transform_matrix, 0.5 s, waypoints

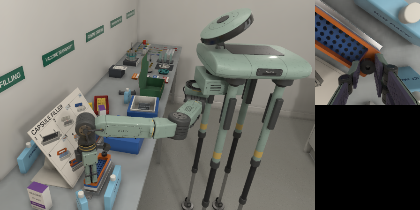R 737 397 88, 0 0 -100, -35 94 0, 24. Base. Camera 585 1128 820, -12 -87 -48, -99 10 6
matrix: -0.937 -0.350 0.004 0.737 -0.350 0.937 0.003 0.397 -0.005 0.001 -1.000 0.088; gripper: 0.024
base: 0.000 0.000 0.000

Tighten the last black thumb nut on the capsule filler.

matrix: -0.102 -0.995 0.002 0.736 -0.995 0.102 -0.003 0.397 0.003 -0.002 -1.000 0.088; gripper: 0.039
